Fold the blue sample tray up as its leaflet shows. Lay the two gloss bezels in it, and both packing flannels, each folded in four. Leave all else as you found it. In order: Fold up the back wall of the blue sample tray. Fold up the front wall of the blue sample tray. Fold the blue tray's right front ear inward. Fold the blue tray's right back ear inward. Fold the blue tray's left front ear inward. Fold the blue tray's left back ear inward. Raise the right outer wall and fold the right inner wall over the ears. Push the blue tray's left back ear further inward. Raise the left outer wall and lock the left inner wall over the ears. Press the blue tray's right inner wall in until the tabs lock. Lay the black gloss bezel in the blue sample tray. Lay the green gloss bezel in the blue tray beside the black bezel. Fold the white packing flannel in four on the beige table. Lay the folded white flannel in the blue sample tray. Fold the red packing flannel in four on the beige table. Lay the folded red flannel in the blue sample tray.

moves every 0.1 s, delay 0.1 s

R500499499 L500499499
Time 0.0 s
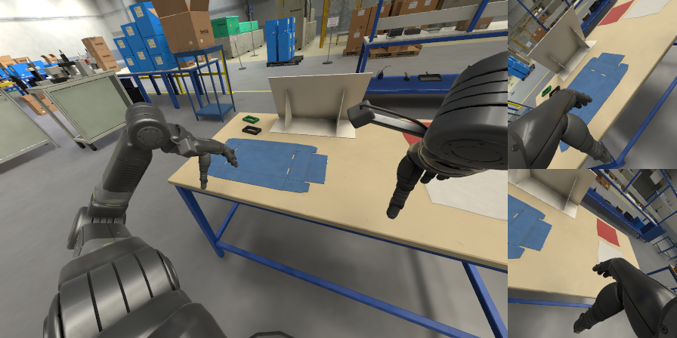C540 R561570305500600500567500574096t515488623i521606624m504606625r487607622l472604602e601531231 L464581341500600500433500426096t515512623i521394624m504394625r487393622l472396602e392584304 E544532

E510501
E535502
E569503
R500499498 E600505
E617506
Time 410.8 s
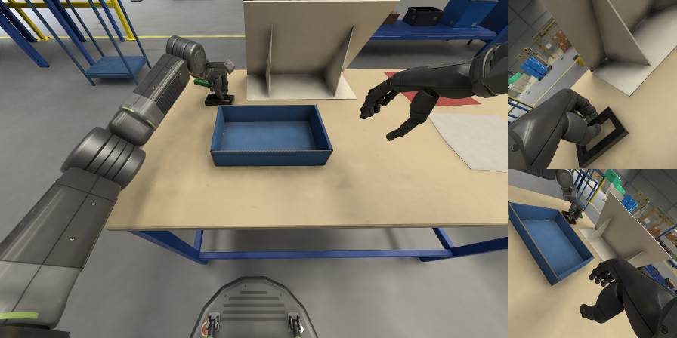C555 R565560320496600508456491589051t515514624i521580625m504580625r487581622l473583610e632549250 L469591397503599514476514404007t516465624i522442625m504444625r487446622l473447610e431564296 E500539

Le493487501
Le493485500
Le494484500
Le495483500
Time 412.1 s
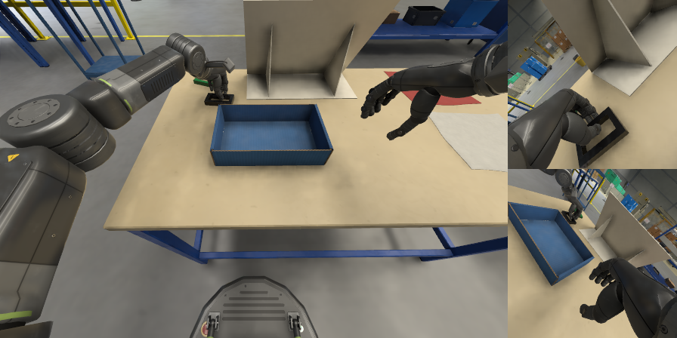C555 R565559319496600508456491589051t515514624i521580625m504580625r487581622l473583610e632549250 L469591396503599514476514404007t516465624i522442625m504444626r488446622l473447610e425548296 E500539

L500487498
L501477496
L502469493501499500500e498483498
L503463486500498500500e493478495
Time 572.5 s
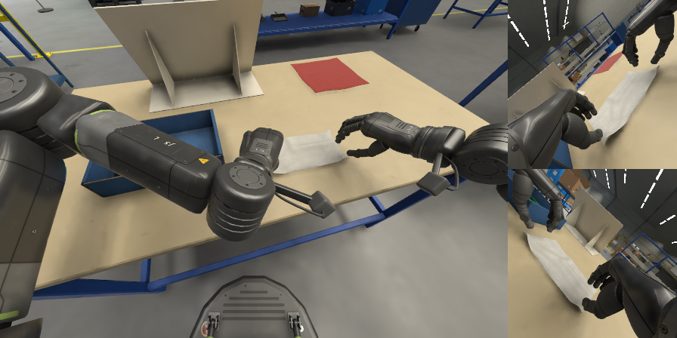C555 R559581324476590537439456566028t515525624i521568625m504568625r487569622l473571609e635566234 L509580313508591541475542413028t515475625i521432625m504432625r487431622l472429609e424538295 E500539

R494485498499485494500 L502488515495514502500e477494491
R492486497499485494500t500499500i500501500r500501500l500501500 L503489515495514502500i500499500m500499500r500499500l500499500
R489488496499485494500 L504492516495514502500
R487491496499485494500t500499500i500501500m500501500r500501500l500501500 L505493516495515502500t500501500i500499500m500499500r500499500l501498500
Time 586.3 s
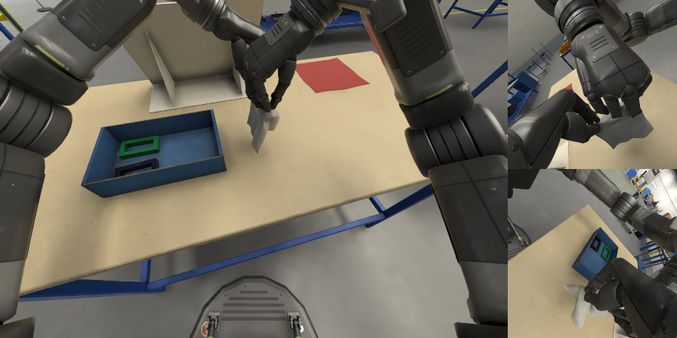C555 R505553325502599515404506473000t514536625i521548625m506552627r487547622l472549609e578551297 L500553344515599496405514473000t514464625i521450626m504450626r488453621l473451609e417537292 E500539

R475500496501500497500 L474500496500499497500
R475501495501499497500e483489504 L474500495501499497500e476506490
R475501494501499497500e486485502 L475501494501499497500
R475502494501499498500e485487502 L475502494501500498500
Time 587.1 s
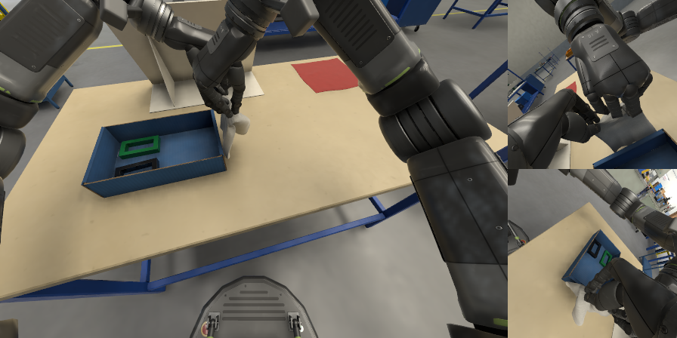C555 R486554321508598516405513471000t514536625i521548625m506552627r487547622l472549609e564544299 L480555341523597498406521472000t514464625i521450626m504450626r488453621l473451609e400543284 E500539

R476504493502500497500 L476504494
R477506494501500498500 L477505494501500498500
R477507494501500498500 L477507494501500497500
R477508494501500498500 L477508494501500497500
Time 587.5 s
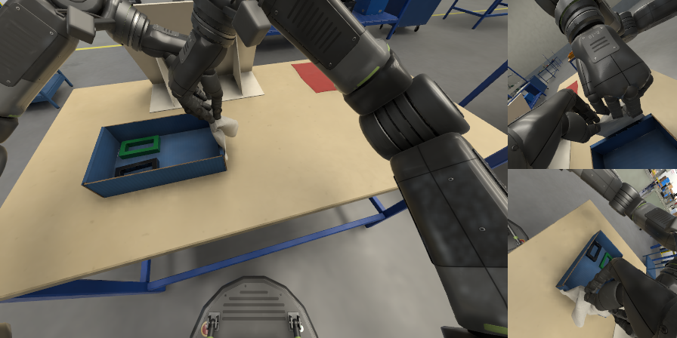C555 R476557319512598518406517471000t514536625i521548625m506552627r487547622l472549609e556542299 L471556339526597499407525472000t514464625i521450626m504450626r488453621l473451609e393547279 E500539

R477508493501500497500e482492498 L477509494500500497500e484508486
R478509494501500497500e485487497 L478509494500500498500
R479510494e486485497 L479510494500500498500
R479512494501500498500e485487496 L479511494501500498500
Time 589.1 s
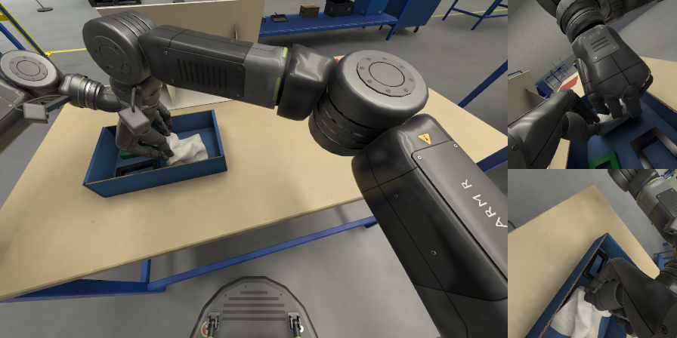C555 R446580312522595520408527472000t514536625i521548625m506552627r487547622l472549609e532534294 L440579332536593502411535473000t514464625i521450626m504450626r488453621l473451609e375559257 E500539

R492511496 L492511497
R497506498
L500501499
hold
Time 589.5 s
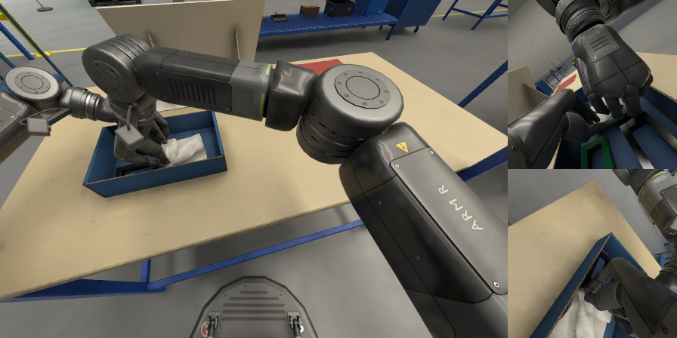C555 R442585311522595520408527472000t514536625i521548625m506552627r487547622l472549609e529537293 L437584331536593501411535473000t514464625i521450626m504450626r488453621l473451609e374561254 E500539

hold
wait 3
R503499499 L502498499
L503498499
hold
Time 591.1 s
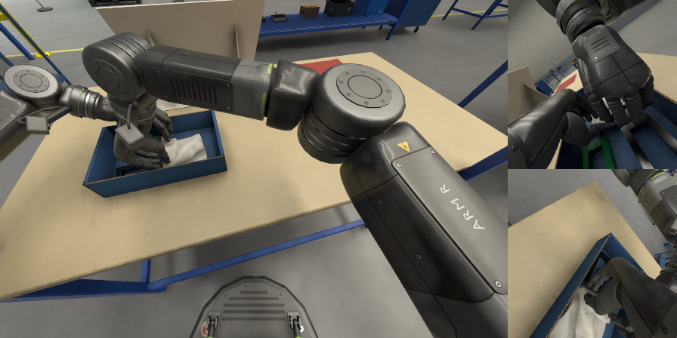C555 R443584311522595520408527472017t515532624i521563626m504564626r487563622l472567610e529536294 L437583331536593501410535473018t515469624i521437626m504436625r487437622l472434610e374561255 E500539

R501494499t500499500i500499499m500500499 L501494499r500496500l500498500
R502485499500501501500i500499500m500500501r500501500 L501488499501500501500
R504474499499503503500t500499500i500500501m500500501r500501500l500501500 L501481499501500502500t500501500i500499500m500499500r500498500l500498500
R510464500499505504500t500499500i500501500m500501500e511481500 L500473499501500503500
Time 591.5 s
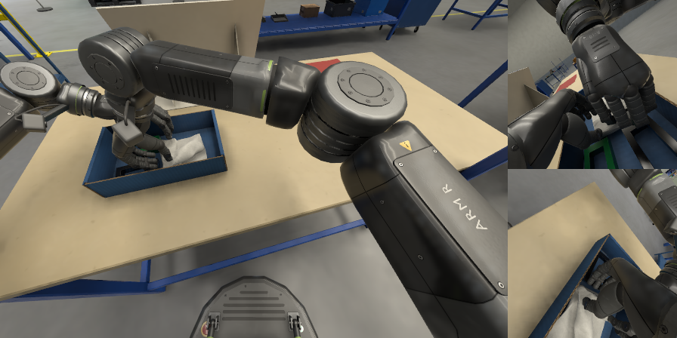C555 R443582311522595520408527472025t515527624i521567625m504567625r488567621l473569609e529535293 L437582331536593502410535473027t515474625i521433626m504432625r488432622l472430609e374560255 E500539

R516460501499505505500r500501500l500501500e520472499 L500469499500500504500t500502500i500498500m500498500r500498500l500498500
R525462503499505505500e528475501 L499467499501499505500
R532467505498506506500r500501500l500501500e535481503 L498467499501499504500
R539475506498506506500e542487504 L497472498501499503500
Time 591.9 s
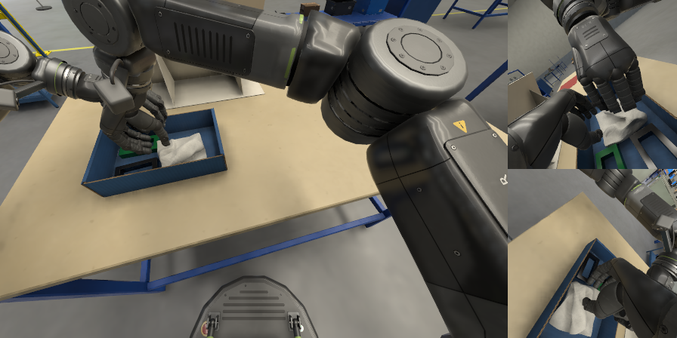C555 R448567311517597518405521477027t515526624i521568625m504568625r488568621l473570609e537526293 L437571330531595503409531473030t515476624i521431626m504431625r488430622l472428609e375556257 E500539

R542482507498505505500t500499500i500501500m500501500r500501500l500501500e546490502 L498480498500500503500
R545487508499505505500e546498503 L499488498500500502500
R545491509499505505500t500499500r500501500l500501500e547504502
R545493510498506505500e546507500
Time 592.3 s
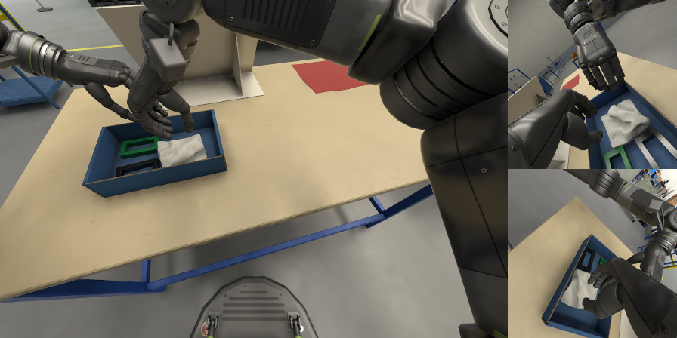C555 R463560315511598514402514484028t515525624i521568625m504569625r488569621l473571609e554522295 L435563330528596503408528472030t515476624i521430626m504430625r488429622l472428609e375553258 E500539

R545495510498506505500t500499500i500501500m500501500e544508498
R546495510498506505500e545509495
R546498509499505505500t500499500r500501500l500501500e544510493
R546499510499505505500
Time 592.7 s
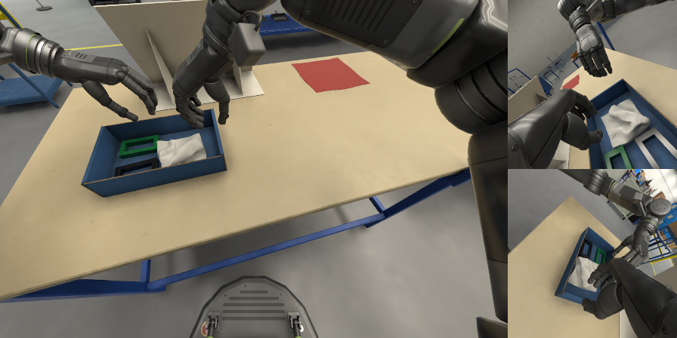C555 R480558319505599512401506492030t515525624i521569625m504569625r488570621l473571609e573525294 L435562330528596503408528472030t515476624i521430626m504430625r488429622l472428609e375552258 E500539

R545500510498505505500
R546499511498505505500
R546499511498505505500
R546500511499505505500e535513485
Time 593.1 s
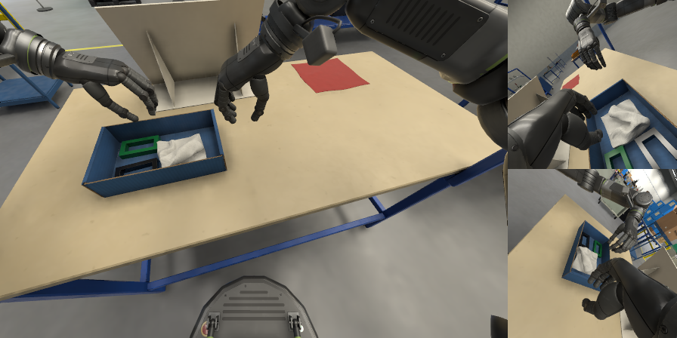C555 R496558323499600509400499498030t515524624i521570625m504570625r488571621l473572609e589530290 L435563330528596503408528472030t515476624i521430626m504430625r488429622l472428609e375553258 E500539

R544501510499505505500e532511484
R537500509499505504500e525508486
R528500506499504503500
R515499503
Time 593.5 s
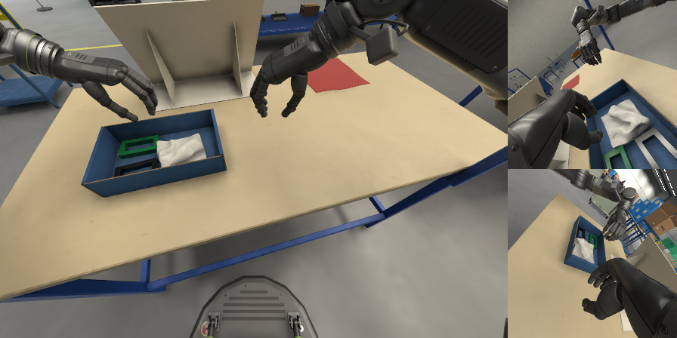C555 R512559328493599508400492505030t515524624i521570625m504570625r488571621l473572609e602534284 L435562330528596503408528472030t515476624i521430626m504430625r488429622l472428609e375553258 E500539

hold
R501499500
hold
hold
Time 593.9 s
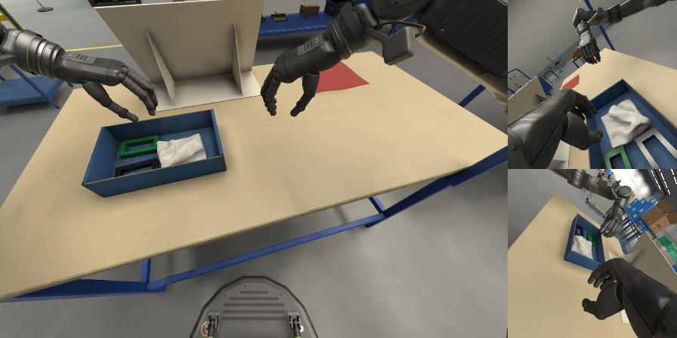C555 R516559329492599508401491507030t515524624i521570625m504570625r488571621l473572609e604536283 L435563330528596503408528472030t515476624i521430626m504430625r488429622l472428609e375553258 E500539

L504499500499495501500r500501500
L506499500498490501500t500499500i500501500m500501500l501501500
L508499501497486502500r500501500
L509498501497484502500t500498500i500502500m500502500r500502500l500501500
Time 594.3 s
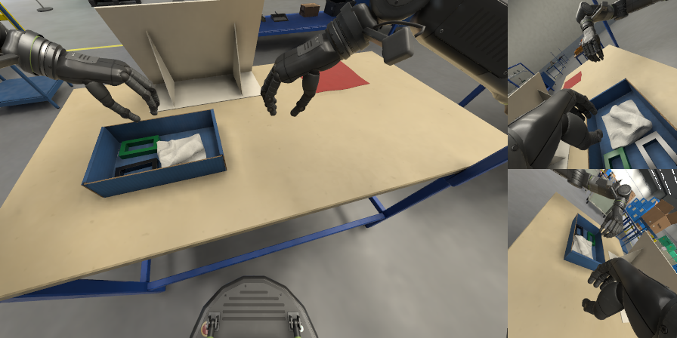C555 R516559329492599508401491507030t515524624i521570625m504570625r488571621l473572609e604535283 L436563331527596504410526464030t515476624i521431626m504431625r488430622l472429609e374552257 E500539

L510498501496482502500t500495499i499503499m500501500l500501500
L511499501496482502500t500498500i500502500m500502500r500502500l500501500e497492495
L510499502496482503500t500496500i500502500m500501500l500501500
L510499502497482503500t500500501m500501500r500501500l500502500
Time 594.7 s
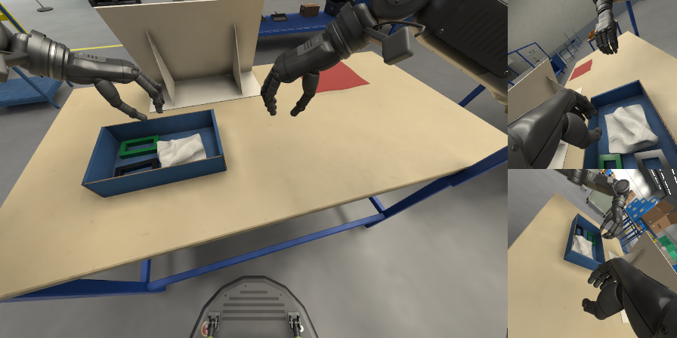C555 R516559329492599508401491507030t515524624i521570625m504570625r488571621l473572609e604535283 L439563332523597504420521443024t515472624i521433625m504433625r488432622l473430609e373550255 E500539

L510499502497482503500t500501500m500501500
L510500502497482502500t500501500m500502500r500501500l500502500
L510500502496482502500
L510501502496482502500t500499500i500501500r500502500l500501500
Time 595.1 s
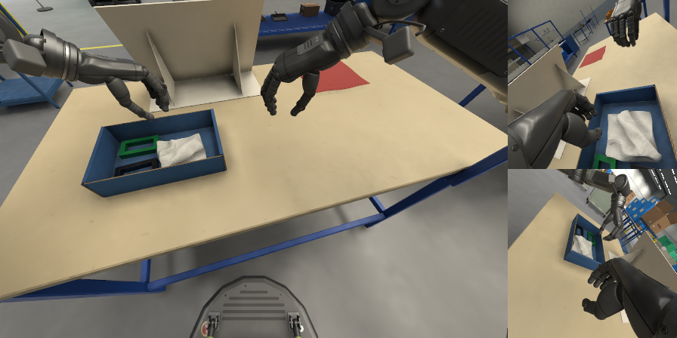C555 R516559329492599508401491507030t515524624i521570625m504570625r488571621l473572609e604535283 L442563333519598505436516425023t515472624i521435625m504434625r488433622l472432609e373548255 E500539

L510501502496482503500t500495499i500502500
L510502502496482503500t500498500m500501500r500502500l500501500
L510502502496482503500t500495499i500502500
L509502502496482502500t500500501i500501500m500502500r500501500l500502500
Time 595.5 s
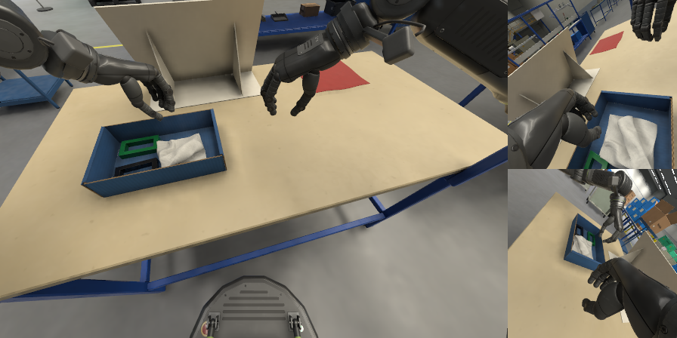C555 R516559329492599508401491507030t515524624i521570625m504570625r488571621l473572609e604535283 L446564334514599503455509411018t515469624i521436625m504435625r488436622l472433609e375545258 E500539

L508503502496482502500t500497499i500502499
L508504502497482502500t500501500i500501500m500502500r500501500l500502500
L508505502496482503500e511491514
L508505502496482503500t500500501i500501501m500501500r500502500l500502500
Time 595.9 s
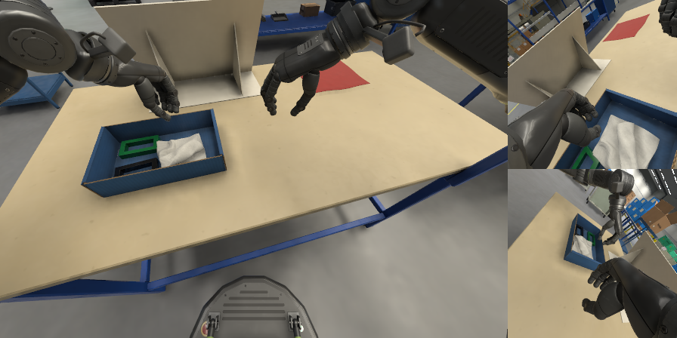C555 R516559329492599508401491507030t515524624i521570625m504570625r488571621l473572609e604535283 L449566335511599501477503403015t515468624i521438625m504438625r488437621l472435609e378543263 E500539

L506505502496482503500t500497500i500501500l500501500
L505507501496482503500t500499500m500501500
L505507501496482502500
L504507501496482502500
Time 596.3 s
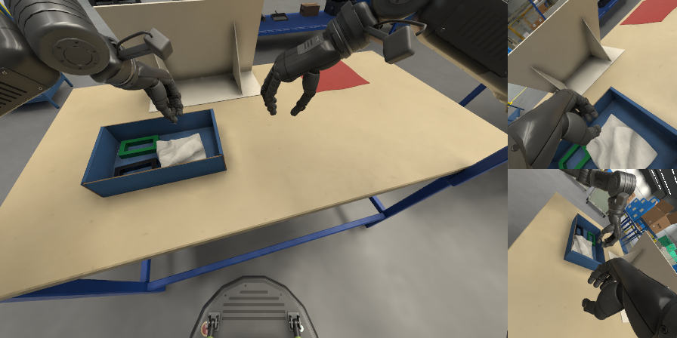C555 R516559329492599508401491507030t515524624i521570625m504570625r488571621l473572609e604535283 L450569336508600497501497400013t515467624i521439625m504439625r488438621l472436609e383540268 E500539

L503508501496482503500
L502508500496482503500
L502508500497482503500
L502508500497483503500
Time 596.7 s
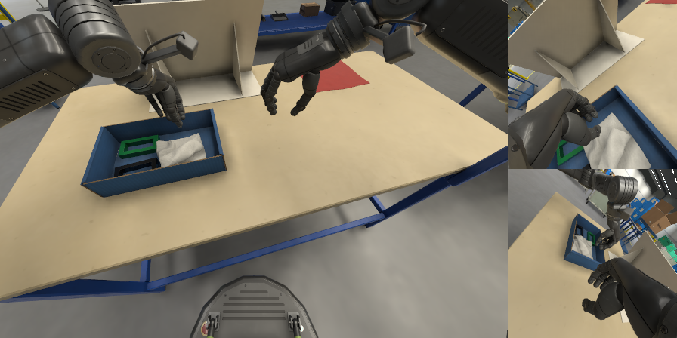C555 R516559329492599508401491507030t515524624i521570625m504570625r488571621l473572609e604535283 L451572336506600494525492404013t515467624i521439625m504439625r488438621l472436609e388539274 E500539

L501507500497485502500
L501506500497489501500e510498508
L500510500498492501500e506500505
L500515499499494500500e503504503
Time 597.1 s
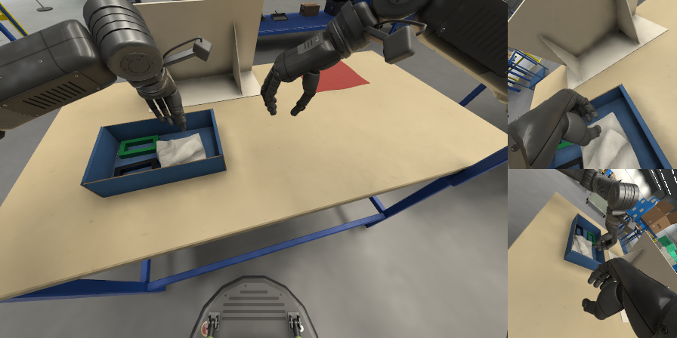C555 R516559329492599508401491507030t515524624i521570625m504570625r488571621l473572609e604535283 L452575337505599491543489410013t515467624i521439625m504439625r488438621l472436609e392539278 E500539

L500520499499494500500
L500521499499495499500
L500518499499497500500
L500514499
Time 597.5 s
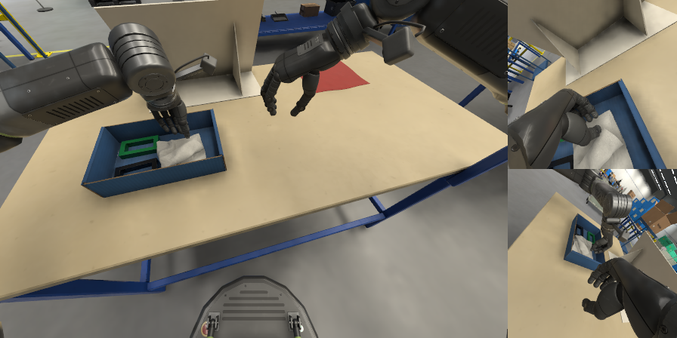C555 R516559329492599508401491507030t515524624i521570625m504570625r488571621l473572609e604535283 L452583337506599490549488414013t515467624i521439625m504439625r488438621l472436609e393541279 E500539

L500511499
L500511499
L500507499
hold
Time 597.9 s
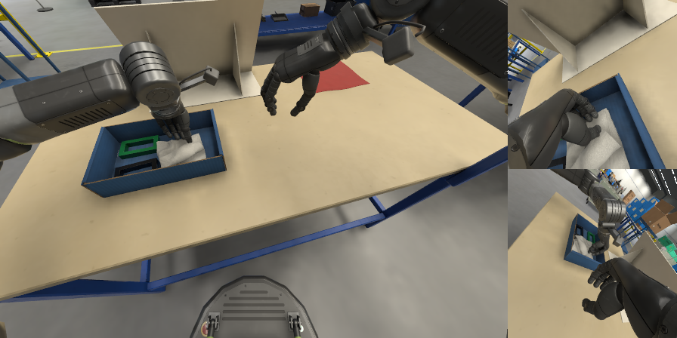C555 R516559329492599508401491507030t515524624i521570625m504570625r488571621l473572609e604535283 L452588337506599489549488414013t515467624i521439625m504439625r488438621l472436609e393544279 E500539

hold
L500499499
hold
L500500499
L500501499
hold
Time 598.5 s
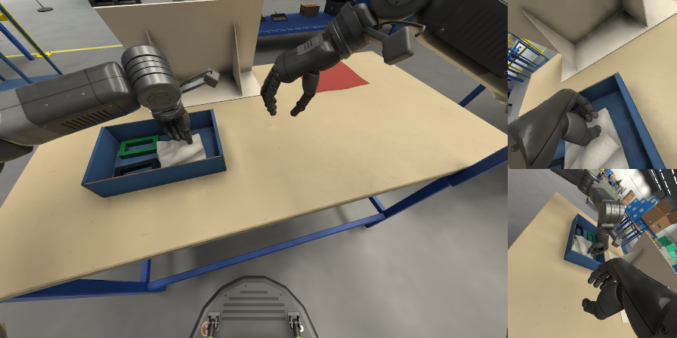C555 R516559329492599508401491507030t515524624i521570625m504570625r488571621l473572609e604535283 L452589337506599489549488414013t515467624i521439625m504439625r488438621l472436609e393544279 E500539

L500501499
hold
L500501499
L501501498t500503500i500497500m500496500r500498500l500498500
L501501497501500500500i500496500
L502500496502500500500t500503500i500495500m500495501r500497500l500497500
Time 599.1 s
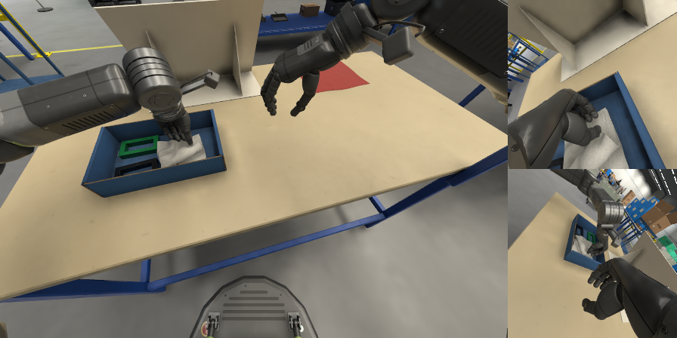C555 R516559329492599508401491507030t515524624i521570625m504570625r488571621l473572609e604535283 L452589337506599490549488414014t515468624i521439625m504439625r488438621l472436609e393544279 E500539

L502500496502500501500t500504500i500494500m500493501r500496500l500496500
L502500496t500505501i500494501m500493502
L502500496501500501500t500505500i500493501m500492501r500496500l500496500
R500499499 L502500496502500501500t500504500i500494501m500492502r500497500l500497500
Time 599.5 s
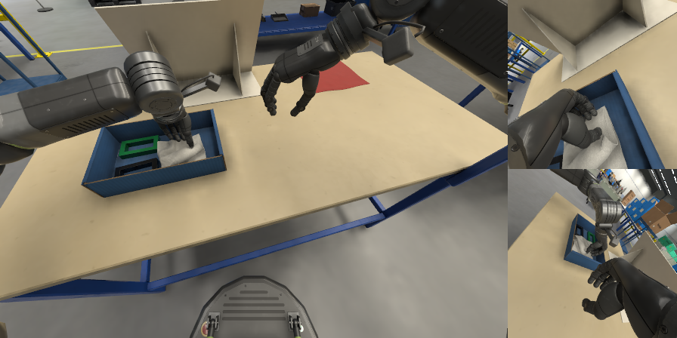C555 R516559329492599508401491507030t515524624i521570625m504570625r488571621l473572609e604536283 L452589336505600492549490414024t515472624i521433625m504434624r488433621l472431609e393545279 E500539

L502501496t500505500i500492500m499490501r500495500l500495500
L502500496t500503500r500497500l500497500
L502500496501500500500t500504500i500492500m500490501r500495500l500495500
R500499499 L502500496t501504500m500491501
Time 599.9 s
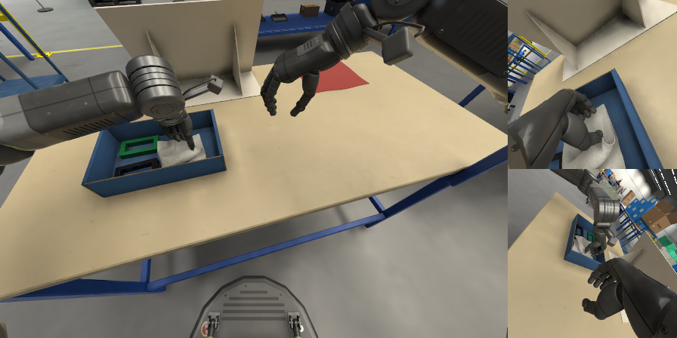C555 R516559329492599508401491507030t515524624i521570625m504570625r488571621l473572609e604536283 L453589335504600494550493413035t515477624i521426625m504427625r488428622l472427609e393545280 E500539

L501500496t501507500i500494500m500490501r500495500l500495500
L501500496t501508500m500491501
L501500496t500510500i500495500m500490501r500496500l500496500
L502500496501499500500t500509500i500499500m500491501r500496500l500496500
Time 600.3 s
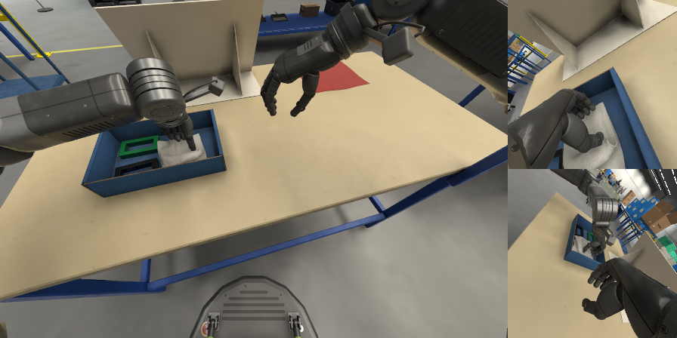C555 R516559329492599508401491507030t515524624i521570625m504570625r488571621l473572609e604536283 L454589333504600494549493413048t515483624i521419625m504420625r488423622l472421610e393545279 E500539

L502500496t500509500m500490501r500495500l500495500
L502500496501500501500t501509500i500499500m500490500r500495500l500495500
L501500496t501508500i500498500m500491500r500496500l500496500
L502500496t500508499i500497500m500492500r500496500l501496500
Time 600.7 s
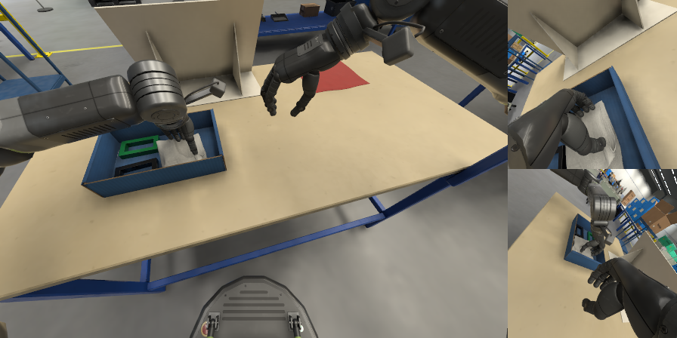C555 R516559329492599508401491507030t515524624i521570625m504570625r488571621l473572609e604536283 L454589332503600495550495414061t515492624i521417625m504413625r488418622l472415610e393544280 E500539

L502500496t500506499i500496500m500501500r500496500
L502500496t500507499i500493500r500494500l500496499
L502500496t500501500i500494500m500504500r500496500l500497499
L502500496t499500501i500492500m500501500r500495500l500496498
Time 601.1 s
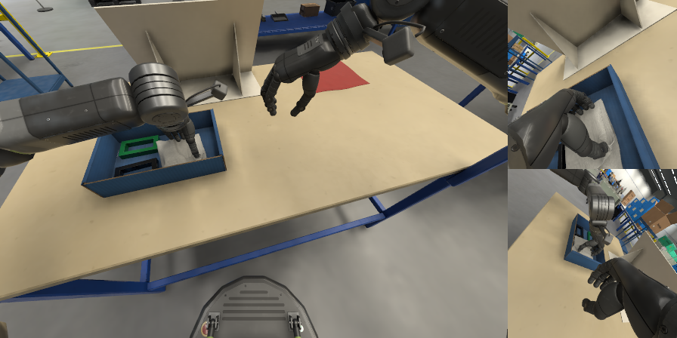C555 R516559329492599508401491507030t515524624i521570625m504570625r488571621l473572609e604535283 L455589331503600496550495413075t516500623i521412625m504408625r488412622l473410609e393545280 E500539

L502500496t499498501
L502500496500500500500t500500501i500494499m500498500r500496500l500496499
L502500496t500502500i500498499m500497500r500497500l499495498
L502500495t500503500i500499500m500496500r500497500l499495498
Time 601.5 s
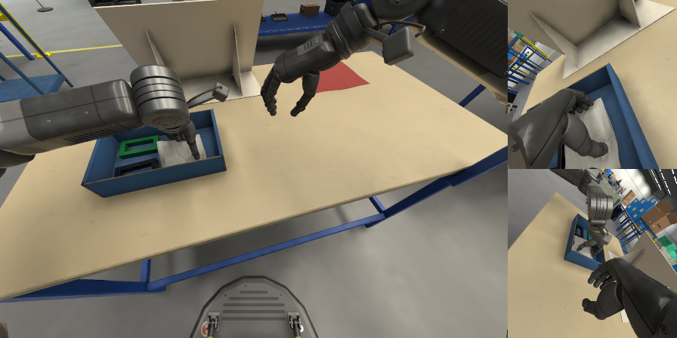C555 R516559329492599508401491507030t515524624i521570625m504570625r488571621l473572609e604535283 L456589330503600496550495413079t515499624i521404625m504407625r488407622l473408608e394545280 E500539

L502500495t500505500i500499501m500495501r500496500l500496498
L502500496500500500500t500503500m500496501
hold
hold
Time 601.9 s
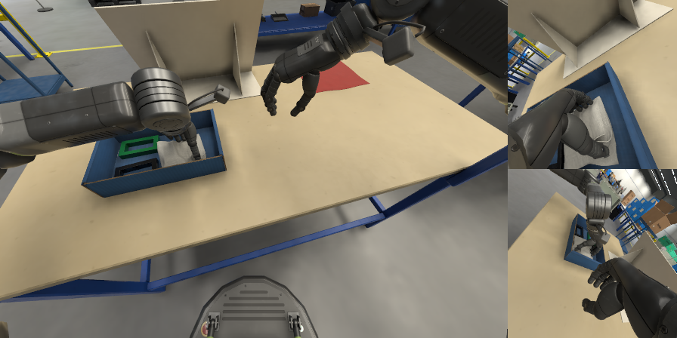C555 R516559329492599508401491507030t515524624i521570625m504570625r488571621l473572609e604535283 L456589329502600496550496413088t515504624i521401625m504401625r488402622l472402606e394545280 E500539

Lt500499500m500499500r500502500l500501501
Lt500494501i500503501m500501500r500504500l500503502
Lt500489501i500506501m500503500
Lt500490501
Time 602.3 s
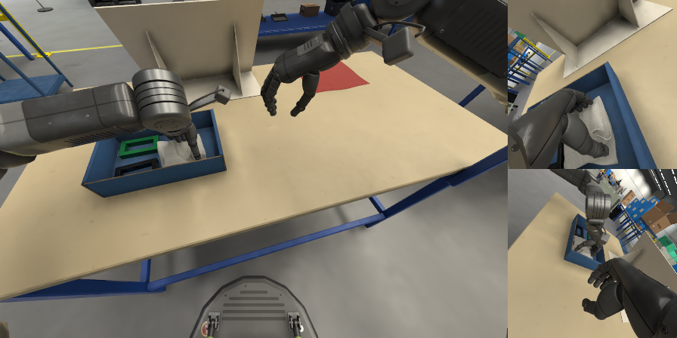C555 R516559329492599508401491507030t515524624i521570625m504570625r488571621l473572609e604536283 L457589329502600496550496413084t515501625i521402626m504401625r488405622l472404606e394545280 E500539

Lm500503500r500502500l500501500
Lt500499500i500503500r500503500l500501501
Lt500502500i500502500m500502500r500503500
Lt500503499l499500500
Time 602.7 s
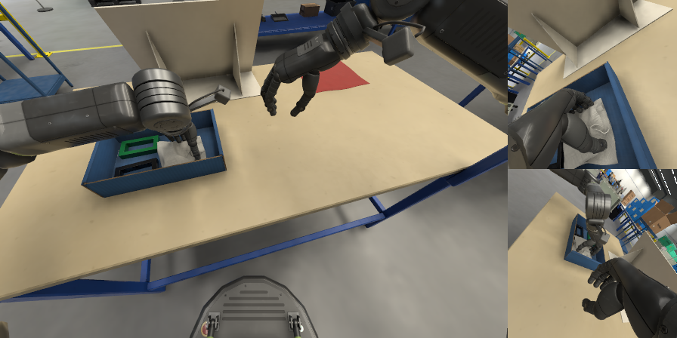C555 R516559329492599508401491507030t515524624i521570625m504570625r488571621l473572609e604536283 L457589329502600496550496413074t515494625i521406626m504404625r488407622l473407608e394545280 E500539

Lt500503499r500502500
Li500500499
Li500501500m500501500r500502500l500501501
Lm500502500r500502500l500502501
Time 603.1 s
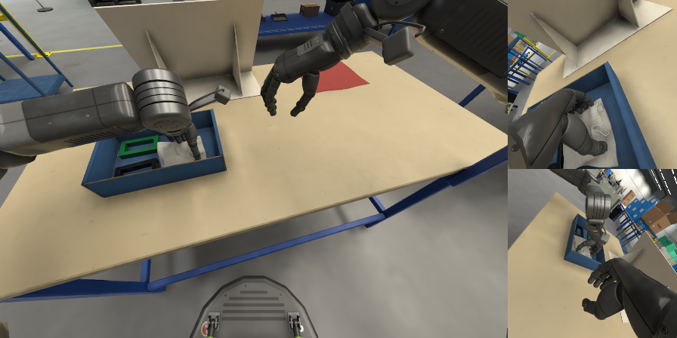C555 R516559329492599508401491507030t515524624i521570625m504570625r488571621l473572609e604535283 L457589329502600496550496413077t515497625i521406625m504404625r488409622l472408608e394545280 E500539

Lr500502500
hold
L500497499500500500500i500501500
L500492499
L500485499
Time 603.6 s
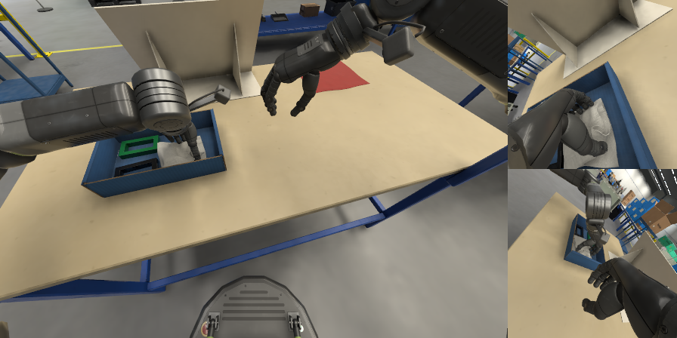C555 R516559329492599508401491507030t515524624i521570625m504570625r488571621l473572609e604535283 L457589328502600496550496413076t515497625i521407626m504406625r488411622l472410609e394545280 E500539

L500478499501502500500t500502500i500499500r500498500l500498499
L500474499502503501500i500500499m500501500r500496500l500497499
L500473499502504501500r500496500l500496498
L500474500502504501500t500499500i500503500m500503500r500499500l500498499
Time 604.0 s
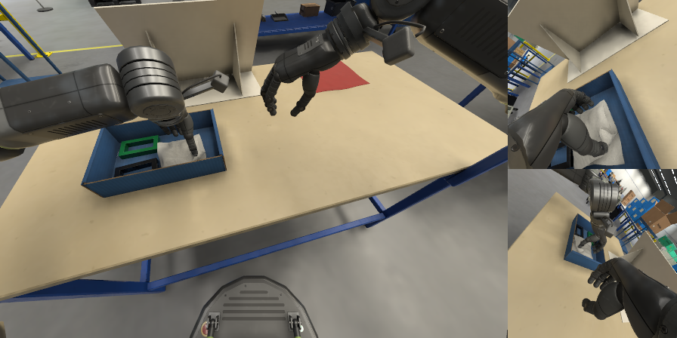C555 R516559329492599508401491507030t515524624i521570625m504570625r488571621l473572609e604535283 L457581328501600498548497412077t515499625i521407625m504407625r488408622l472409609e394542280 E500539

L500474500502504501500t500494500m500502500r500501500
L499478500t500499500
Lm500501500
L500495499t500502500
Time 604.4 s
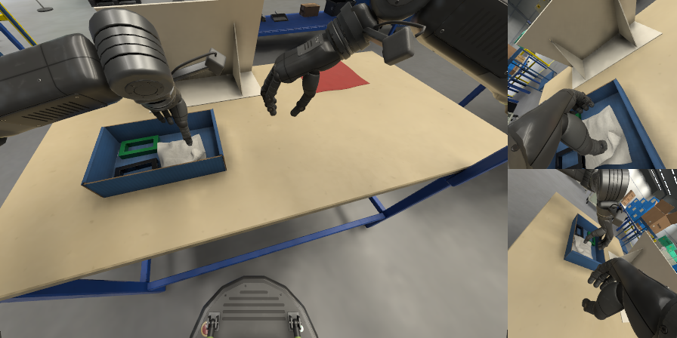C555 R516559329492599508401491507030t515524624i521570625m504570625r488571621l473572609e604535283 L456573329500600500544499410072t515496625i521410625m504409625r488408622l473411609e394538279 E500539

hold
hold
L499498500501505500500r500503500l499498500
L497497500501509499500t500493500i500503500m500502500r500506500l499502500e491499492
L495498500501512499500t500499500i500502500r500502500l500501500
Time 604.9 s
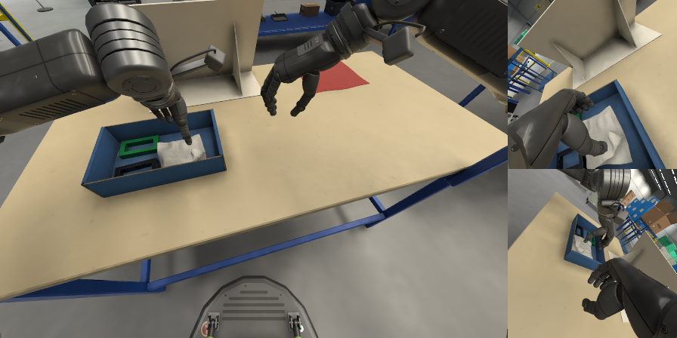C555 R516559329492599508401491507030t515524624i521570625m504570625r488571621l473572609e604535283 L456572329500600500542500409073t515497625i521410625m504409625r488409622l473411609e394538279 E500539

L494500500502514499500t500495500i500504500m500505500r500505500l500505500
L494503500502515499500i500505500m500505500r500505500l500505500
L495503500501515499500t500494500i500507500m500507500
L496504500501515499500t500491500r500505500l500504500
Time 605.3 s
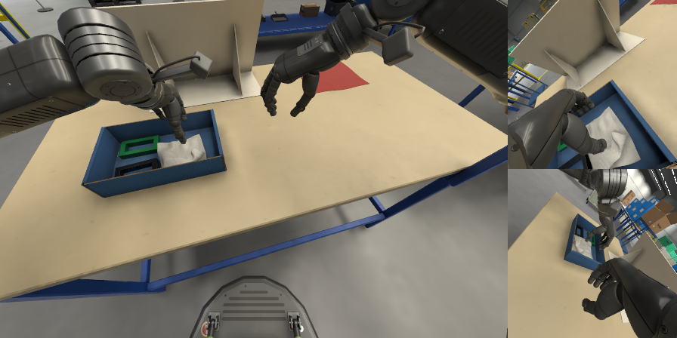C555 R516559329492599508401491507030t515524624i521570625m504570625r488571621l473572609e604536283 L454573329501600502525501403063t515492625i521414625m504414625r488416622l473416609e388539274 E500539

L497505500501516498500t500495500i500506500m500507500r500505500l500505500
L497505500502516498500t500492500i500505500r500505500
L497505500502516499500i500507500m500507500r500505500l500505500
L498505500501515499500t500495500r500505500l500505500
